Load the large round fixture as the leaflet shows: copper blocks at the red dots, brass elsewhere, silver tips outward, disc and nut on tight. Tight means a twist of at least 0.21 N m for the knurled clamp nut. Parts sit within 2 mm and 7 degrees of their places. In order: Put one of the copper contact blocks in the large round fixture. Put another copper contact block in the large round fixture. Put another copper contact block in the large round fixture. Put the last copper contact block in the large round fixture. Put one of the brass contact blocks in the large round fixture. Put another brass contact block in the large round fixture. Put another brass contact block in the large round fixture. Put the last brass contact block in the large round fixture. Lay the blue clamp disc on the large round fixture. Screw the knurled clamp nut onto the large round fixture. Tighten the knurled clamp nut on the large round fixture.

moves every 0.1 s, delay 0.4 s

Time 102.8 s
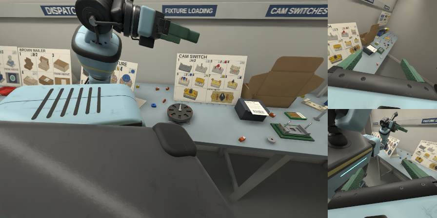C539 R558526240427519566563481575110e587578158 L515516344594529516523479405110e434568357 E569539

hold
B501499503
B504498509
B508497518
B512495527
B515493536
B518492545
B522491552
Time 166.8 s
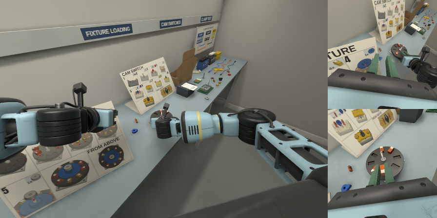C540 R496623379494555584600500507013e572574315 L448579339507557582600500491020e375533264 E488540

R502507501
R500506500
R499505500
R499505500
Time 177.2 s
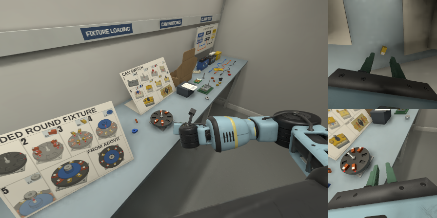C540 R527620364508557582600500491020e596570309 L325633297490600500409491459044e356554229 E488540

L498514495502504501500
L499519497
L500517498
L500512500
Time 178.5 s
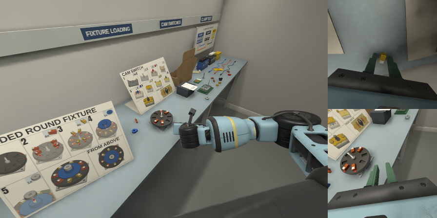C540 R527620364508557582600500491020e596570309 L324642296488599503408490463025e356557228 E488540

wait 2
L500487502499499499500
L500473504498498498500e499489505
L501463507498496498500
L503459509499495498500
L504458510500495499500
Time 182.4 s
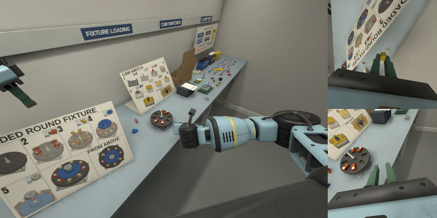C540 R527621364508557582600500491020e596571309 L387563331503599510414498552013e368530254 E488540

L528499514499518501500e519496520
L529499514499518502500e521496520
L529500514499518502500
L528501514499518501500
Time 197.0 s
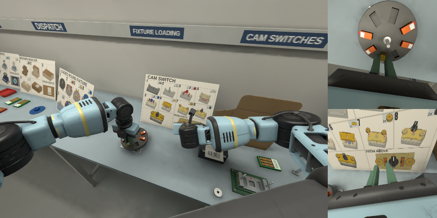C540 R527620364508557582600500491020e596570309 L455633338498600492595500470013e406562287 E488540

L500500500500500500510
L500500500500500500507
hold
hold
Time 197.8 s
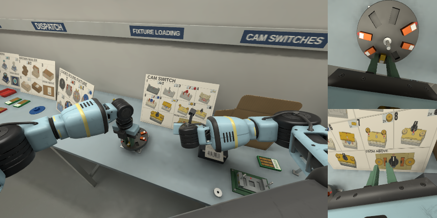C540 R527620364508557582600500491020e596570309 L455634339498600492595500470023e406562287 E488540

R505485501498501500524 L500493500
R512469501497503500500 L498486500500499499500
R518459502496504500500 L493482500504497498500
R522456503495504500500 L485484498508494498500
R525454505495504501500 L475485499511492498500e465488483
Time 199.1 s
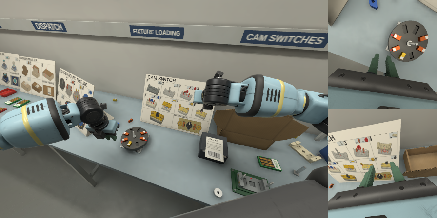C540 R550582367516567572598500478044e612552302 L434622339502598521600500492020e383556274 E488540

R551485510497505500500 L464502506513490501500
R552490509497506501500 L465502506514490502500
R553493508497506501500 L466501506514490502500
R553497507497505501500 L467501506514490503500
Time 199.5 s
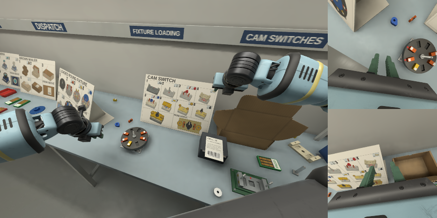C540 R569570371521571567595500470044e621546295 L417622342497591541600500507020e372557262 E488540

R553501506498505501500 L468501506514490504500
R554505504498505501500 L469501505514490504500
R554507503498505500500 L470500504513491504500
R552511501498505500500 L476500503511492504500
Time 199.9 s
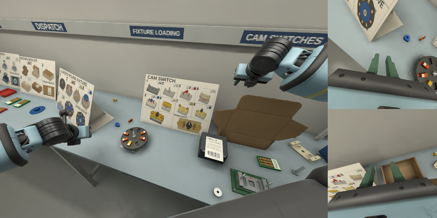C540 R593566375525575561593500462044e628545286 L401622344487581558597500523020e366560252 E488540

R551514498498505501500 L482499502508494503500
R551517496499505501500 L491500501504497502500e499500499
R551519494499505501500 L497500501
R549522492499505501500
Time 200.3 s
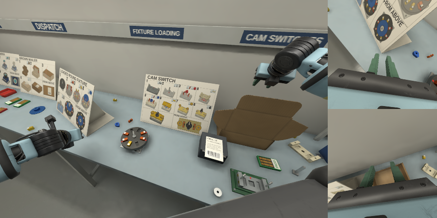C540 R617569376528578556589500455044e633546279 L387623346473566570593500536020e363564246 E488540

R547524490499504500500
R545527488499504500500
R544528486499504501500
R542530485499504501500
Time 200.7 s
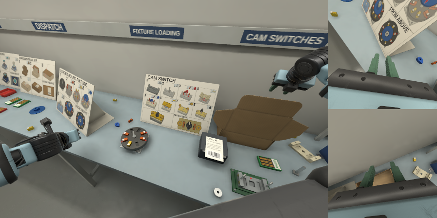C540 R639577373531579552586500449044e637547271 L384622346468562572592500540020e363564245 E488540

R540532484499504500500
R539534484499503500500
R537535484499503501500
R535537482
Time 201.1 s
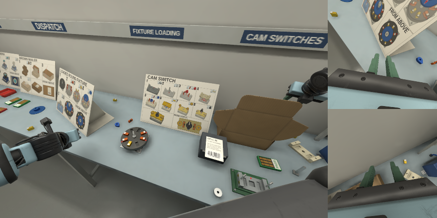C540 R659589368533581549583500444044e639549265 L384622346468562572592500540020e363564245 E488540

R532539483500502500500
R529542484500502500500
R524543486499502501500
R516538490
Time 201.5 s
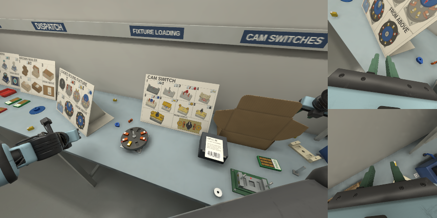C540 R676604361535582546580500440044e641549261 L384622346468562572592500540020e363564245 E488540

R508530494500501500500
R503516497
R501505499
hold
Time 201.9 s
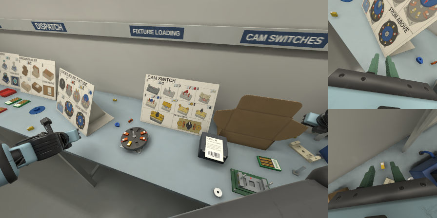C540 R688623354536582544578500437044e640552262 L384622346468562572592501540020e363564245 E488540

hold
R498504507500500500483
R497508513501501500500
R497515513
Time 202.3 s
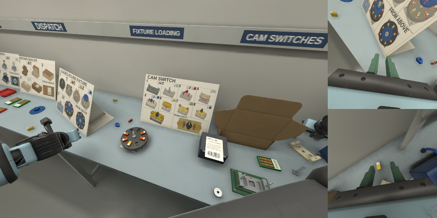C540 R690629353536582544578500437044e640554264 L384622346468562572592501540020e363564245 E488540

R498520509
R499518504
R500512501
hold
hold
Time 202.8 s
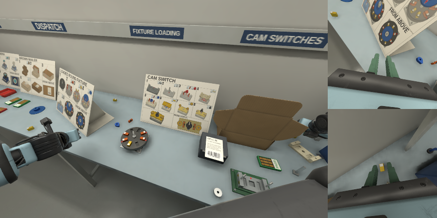C540 R689632357536582545577501436027e637557269 L384622346468562572592501540020e363564245 E488540

R500500500
R500500500500500500473
hold
hold
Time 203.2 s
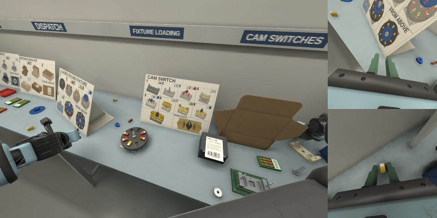C540 R688638358536582545577501436027e635561272 L384622346468562572592501540020e363564245 E488540

hold
hold
hold
R500493500
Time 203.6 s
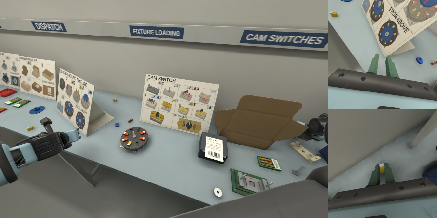C540 R688638358536582545577501436013e635561272 L384622346468562572592501540020e363564245 E488540

R500485501
R499474501500499500500
R496465501
R492456503501498500500
R487451506
R481451507500498499500
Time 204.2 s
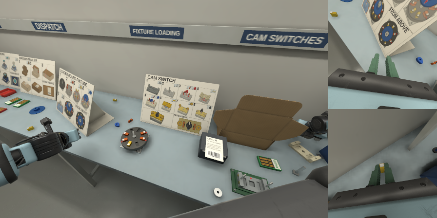C540 R688634359536582545577501436013e636559271 L384622346468562572592501540020e363564245 E488540

R475453508500497499500
R471456509501497499500
R467458509501497500500
R464461509501497500500
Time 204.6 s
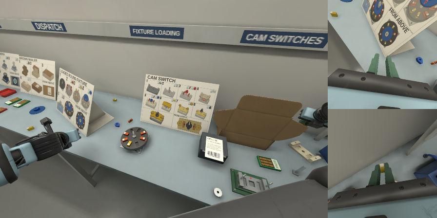C540 R684614360536581546579501438013e639553264 L384622346468562572592501540020e363564245 E488540

R461464510
R458468510501498499500
R456470509501497499500 L500500500
R455472507501497499500
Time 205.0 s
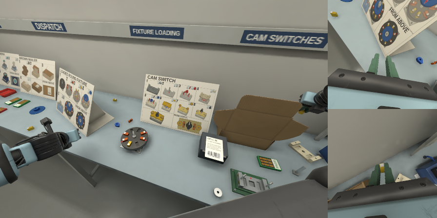C540 R670594364534580549581501442013e641549261 L384622346468562572592501540020e363564245 E488540

R454474507501497499500
R453476506501496499500
R450479505501496499500e494497515
R450481504502497499500
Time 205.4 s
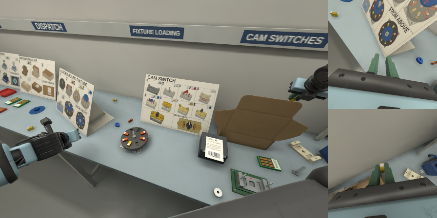C540 R652580368533579551584500445013e640548263 L384622346468562572592501540020e363564245 E488540

R449483503502497499500
R448487501501496500500
R447490500501496500500
R447494499502496499500
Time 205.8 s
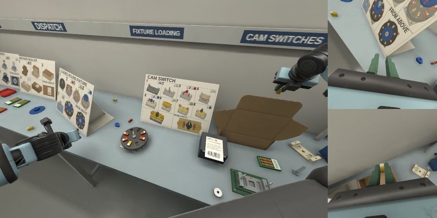C540 R630570370532577555586500450013e638548269 L384622346468562572592501540020e363564245 E488540

R447498497503496499500
R447503495502496499500e486497520
R447507493502496499500e485499521
R449511491503496499500e485503520
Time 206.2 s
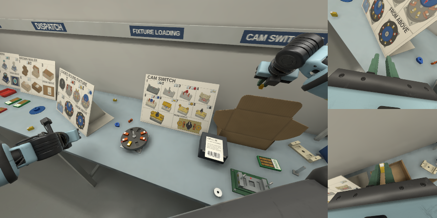C540 R607564371530576558589500454013e633547278 L384622346468562572592501540020e363564245 E488540

R451519488502495499500
R454521486503495499500
R456526485503495499500
R459529484503495499500
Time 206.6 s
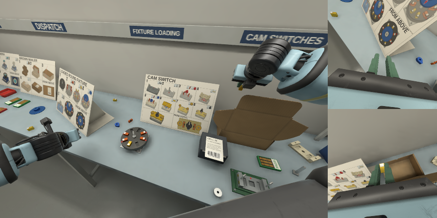C540 R583566368527573563592500460013e627547287 L384622346468562572592501540020e363564245 E488540

R461531483503495499500
R463534482503494499500
R464535481504494500500
R466536481504494500500
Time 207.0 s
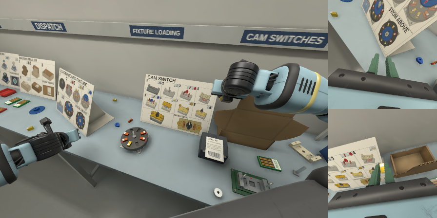C540 R563576362524569568594500467013e621551295 L384622346468562572592501540020e363564245 E488540

R469536481504494499500
R475531484503495499500
R483523488502496500500
R491512494e494505502
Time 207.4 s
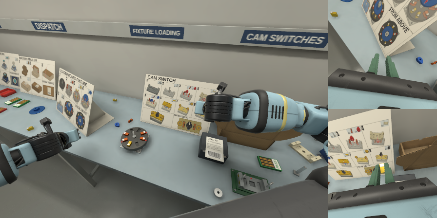C540 R546591355519565574597500475013e613559301 L384622346468562572592501540020e363564245 E488540

R497504498e497499501
R500500500501500500500
hold
hold
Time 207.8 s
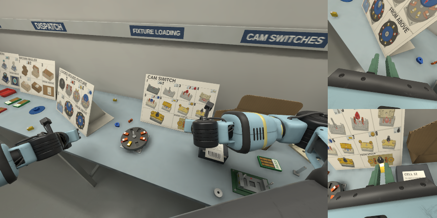C540 R537604349515562577598500481013e606567304 L384622346468562572592501540020e363564245 E488540

hold
B501502500
B504506500
B507511500
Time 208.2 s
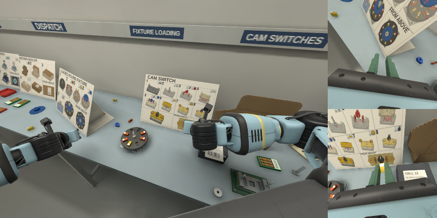C540 R536604349515561578598500482013e605567304 L384622346468562572592501540020e363564245 E488540

B510516500
B512520500
B514524499
B516527499
B518529500
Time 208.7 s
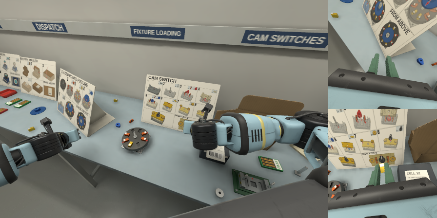C540 R536604349514561578598500482013e605567305 L384622346468562572592501540020e362564245 E488540

B519532500
B520534500
B521536499
B522536499
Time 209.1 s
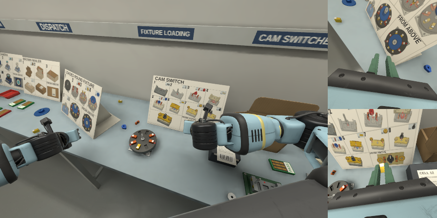C540 R536604349515561578598500482013e605567305 L384622346468562572592501540020e362564245 E488540

B522537500
B522537500
B522536500
B521534499
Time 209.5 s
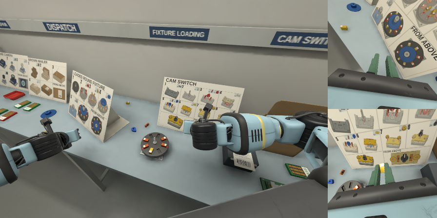C540 R536604349515561578598500482013e605567305 L384622346468562572592501540020e363564245 E488540

B520532499
B518530500
B516527500
B514524500
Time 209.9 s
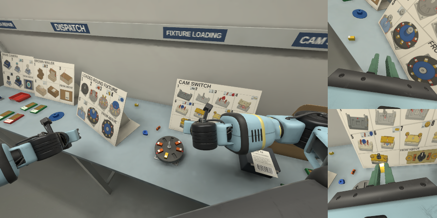C540 R537604349515561578598500481013e605567304 L384622346468562572592500540020e363564245 E488540

B512520500
B510516500
B508512499
B505508500
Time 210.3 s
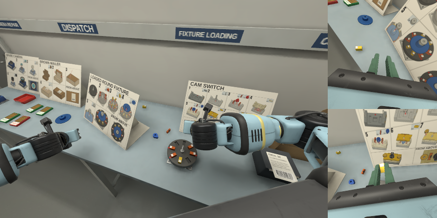C540 R537604349515561578598500481013e606567304 L384622346468562572592500540020e363564245 E488540

hold
hold
hold
hold
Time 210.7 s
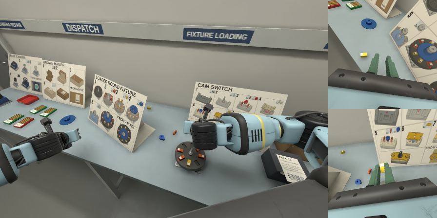C540 R537604349515561578598500481013e606567304 L384622346468562572592500540020e363564245 E488540

hold
hold
hold
hold
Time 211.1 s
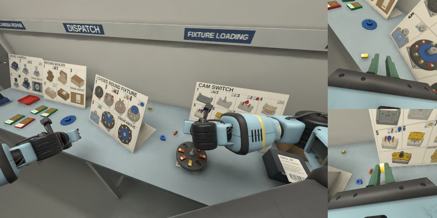C540 R536604349515561578598500481013e605567305 L384622346468562572592501540020e363564245 E488540

R501508495496502501500
R501516490493504501500
R501521487491505502500
R502523485489505503500
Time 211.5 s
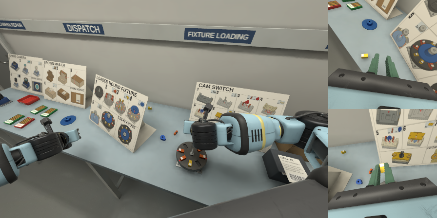C540 R536604349515561578598500481013e605567304 L384622346468562572592501540020e363564245 E488540

R502524483488506503500
R501523483488506503500
R500519487490505502500
R500515493493503502500
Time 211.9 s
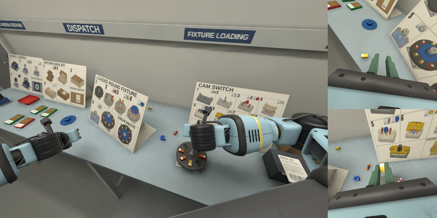C540 R537610345517568571597500477013e604570304 L384622346468562572592501540020e363564245 E488540

R500509497496502501500
hold
R500499500
hold
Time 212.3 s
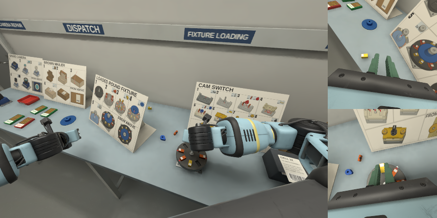C540 R537620339519580557595500469013e604574303 L384622346468562572592501540020e363564245 E488540

hold
hold
R498508502500500501500
R497516503
R497515502
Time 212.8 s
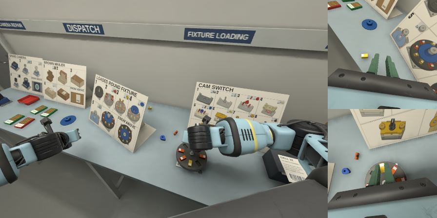C540 R537622338519582554594500467013e604575303 L384622346468562572592501540020e363564245 E488540

R499509501
R500506500
R500505499
R500505500
R500505500
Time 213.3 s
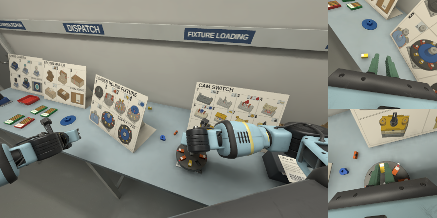C540 R536627339518582554594500467013e603577303 L384622346468562572592501540020e363564245 E488540

hold
hold
hold
R500500500500500500510
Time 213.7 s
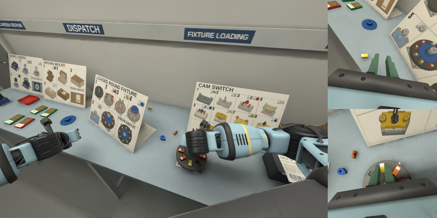C540 R536630339518582554594501467013e603578302 L384622346468562572592501540020e363564245 E488540

R500500500500500500507
hold
hold
hold
hold
